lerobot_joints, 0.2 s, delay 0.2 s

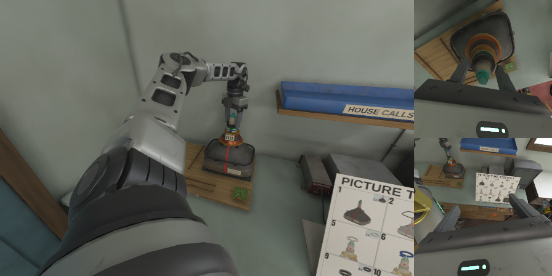R joints 39 113 36 123 -28 73 -7, 211 -179 590, 57 61 -55, 81 -52 26, 110. L joints -50 117 31 52 -63 84 -13, 432 608 254, 1 0 -100, 16 -99 0, 59. Torso joints 430. Base. Head 66 31. Camera 76 82 546, 35 78 -51, 91 -41 0
{"right_j1.pos": 38.7, "right_j2.pos": 113.3, "right_j3.pos": 35.6, "right_j4.pos": 122.5, "right_j5.pos": -28.0, "right_j6.pos": 72.7, "right_j7.pos": -7.3, "right_grip.pos": 100, "left_j1.pos": -50.0, "left_j2.pos": 116.9, "left_j3.pos": 31.1, "left_j4.pos": 51.6, "left_j5.pos": -63.1, "left_j6.pos": 83.8, "left_j7.pos": -12.6, "left_grip.pos": 53, "t1.pos": 429.6, "forward.pos": 0.0, "left.pos": 0.0, "turn_left.pos": 0.0, "pan.pos": 66.1, "tilt.pos": 30.9}

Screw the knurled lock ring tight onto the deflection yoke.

{"right_j1.pos": 38.9, "right_j2.pos": 113.1, "right_j3.pos": 35.4, "right_j4.pos": 122.8, "right_j5.pos": -28.2, "right_j6.pos": 72.7, "right_j7.pos": -7.2, "right_grip.pos": 100, "left_j1.pos": -49.0, "left_j2.pos": 118.0, "left_j3.pos": 27.6, "left_j4.pos": 51.6, "left_j5.pos": -60.7, "left_j6.pos": 82.5, "left_j7.pos": 37.5, "left_grip.pos": 53, "t1.pos": 430.6, "forward.pos": -0.1, "left.pos": 0.0, "turn_left.pos": 0.0, "pan.pos": 66.0, "tilt.pos": 30.9}
